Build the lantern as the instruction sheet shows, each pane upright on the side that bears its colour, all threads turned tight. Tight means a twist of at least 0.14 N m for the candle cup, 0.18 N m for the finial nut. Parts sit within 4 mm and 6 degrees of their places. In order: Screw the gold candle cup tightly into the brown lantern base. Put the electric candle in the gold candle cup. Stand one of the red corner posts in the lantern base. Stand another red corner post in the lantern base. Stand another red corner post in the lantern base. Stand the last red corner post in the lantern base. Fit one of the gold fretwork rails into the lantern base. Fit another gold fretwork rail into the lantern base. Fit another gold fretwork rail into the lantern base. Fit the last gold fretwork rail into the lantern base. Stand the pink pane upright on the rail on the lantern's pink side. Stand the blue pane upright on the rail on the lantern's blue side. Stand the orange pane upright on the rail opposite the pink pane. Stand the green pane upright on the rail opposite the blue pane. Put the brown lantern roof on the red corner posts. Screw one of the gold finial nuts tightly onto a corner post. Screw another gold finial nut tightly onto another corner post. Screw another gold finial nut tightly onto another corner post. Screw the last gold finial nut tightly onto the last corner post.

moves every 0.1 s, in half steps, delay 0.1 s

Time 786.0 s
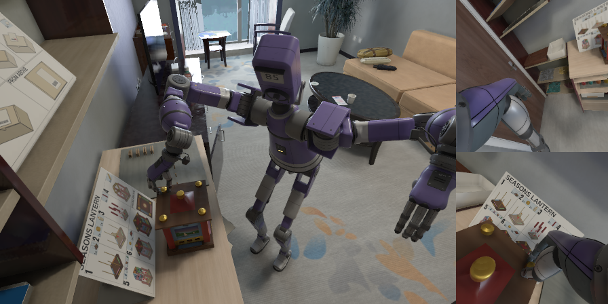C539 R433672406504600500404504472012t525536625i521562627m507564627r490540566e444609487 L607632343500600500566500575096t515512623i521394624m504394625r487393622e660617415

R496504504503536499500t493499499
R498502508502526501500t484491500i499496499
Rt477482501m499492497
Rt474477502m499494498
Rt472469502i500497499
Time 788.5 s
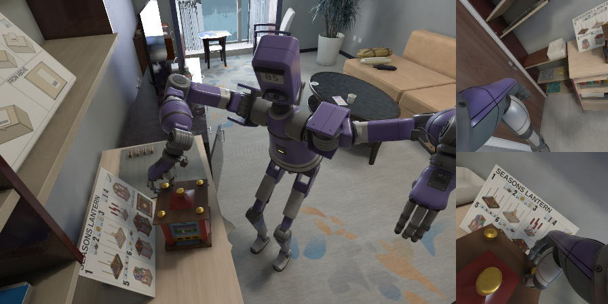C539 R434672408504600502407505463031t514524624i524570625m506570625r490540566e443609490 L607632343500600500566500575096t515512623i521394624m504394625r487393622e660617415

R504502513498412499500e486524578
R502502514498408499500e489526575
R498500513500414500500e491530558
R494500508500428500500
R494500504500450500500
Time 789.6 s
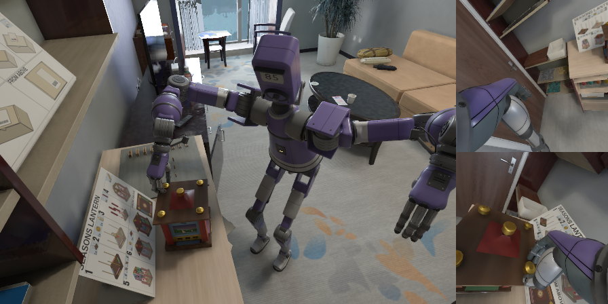C539 R433672411501600504467504406030t515524624i524569625m507569625r490540566e440617507 L607632343500600500566500575096t515512623i521394624m504394625r487393622e660617415

R502500501t501503500i500499500m499498500
R502500501500502500500t502514496i499495498m499495497r500500498
Rt503527490i498491496m499491495r500500497
R501500498500502500500t505535484i498485494m499486493r500500497
Rr500500497
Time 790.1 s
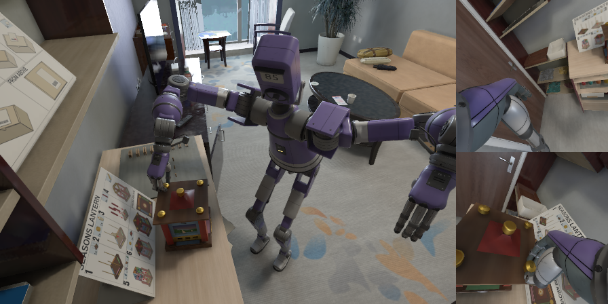C539 R434672412502600504465504406018t514530623i523564624m506562623r490540564e440617507 L607632343500600500566500575096t515512623i521394624m504394625r487393622e660617415

R500498496500504500500t506534485i498484495m500486495r500500497
R500498496500522500500r500500497
R499498497500540500500i498484495r500500497
R499500497500558500500t508535484m499486493r500501497e506474479
R499500497500568500500
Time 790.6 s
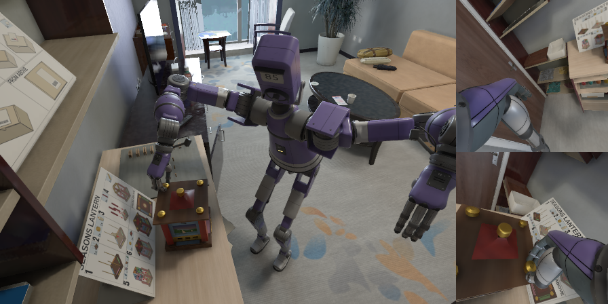C539 R434672411503600504443505418016t509531623i524561624m507563624r490541559e441615505 L607632343500600500566500575096t515512623i521394624m504394625r487393622e660617415

R498500499500574500500t512533485i497487495r500501498
R498498499500574500500t514532486m500487494r500501498
R498498499502566501500t517530487m500489495
R503498495500552500500t518527489i497485495m500493497r500501499e511480452
R504498491499532502500t512526489i498484495m500491497
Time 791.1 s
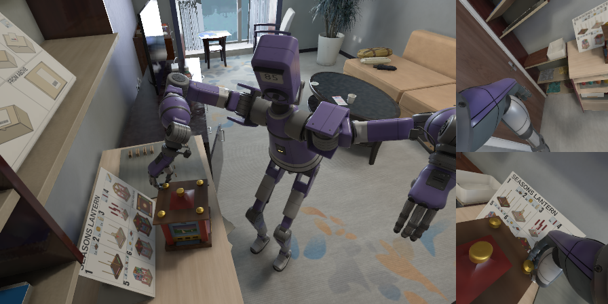C539 R433672413505600502407505464005t506538621i523562624m506554620r490542556e442610495 L607632343500600499566500575096t515512623i521394624m504394625r487393622e660617415

Rt512524491i498485496m500494499
Rt512521493m500495499
Rt513516495i497487496m500496499
Rt513514496i498489496m500497499
R507500490t512507499i498493498m500501501r500500502
Rt509494502i499502500m500510503r500499505
Rt510485503i500508500m500516503r500499505
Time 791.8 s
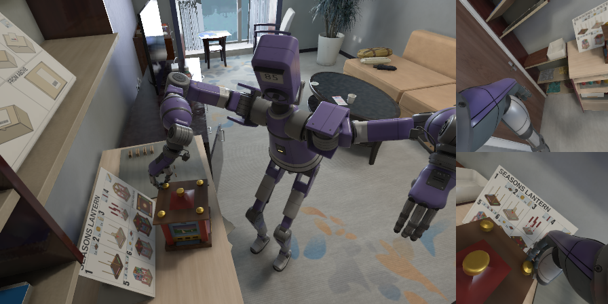C539 R433672413504600501405504469003t503540621i524561625m506554622r490542557e443609493 L607632343500600499566500575096t515512623i521394624m504394625r487393622e660617415

Rt511483503i500509500m501516503r500499505
Rt512486503i500508500r500499505
Rt510492501m500503500r500499505
Rt503498500i500501500
Rt500502500i500499500
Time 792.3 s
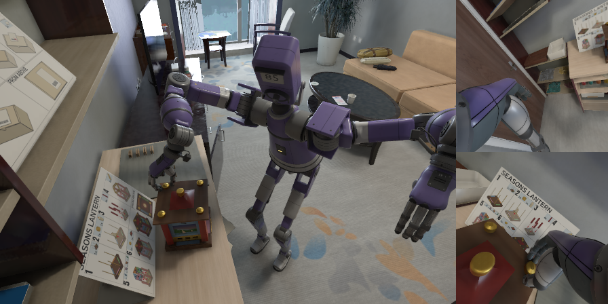C539 R434672411504600501405504468035t517521625i524571625m506570625r490540565e443609493 L607632343500600500566500575096t515512623i521394624m504394625r487393622e660617415

Rt497503500
hold
hold
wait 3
R500500500500496500500i500499501
R500500500500476500500
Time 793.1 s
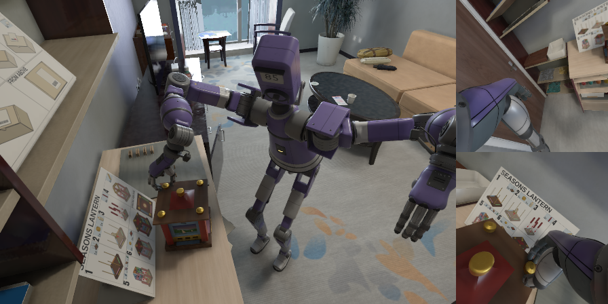C539 R433672411504600501405504468032t515524624i524570625m506570625r490540566e443609493 L607632343500600500566500575096t515512623i521394624m504394625r487393622e660617415

R500500500501452498500
R500502500501432498500e490520551
R500502500500424500500
R503502499500428500500i500500499
R501502498500440500500
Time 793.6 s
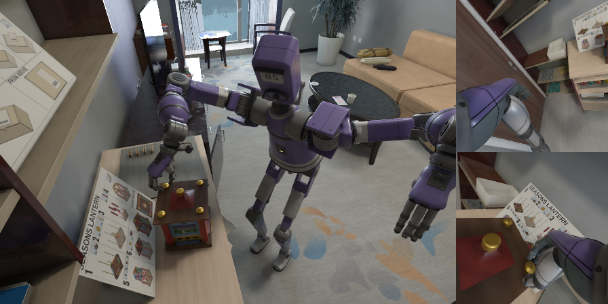C539 R434672411503600503433504426031t515523624i524569626m506570625r490540566e441614504 L607632343500600500566500575096t515512623i521394624m504394625r487393622e660617415

R500502500498464499500
Ri500501500
R500500500500498500500
hold
Ri500501500
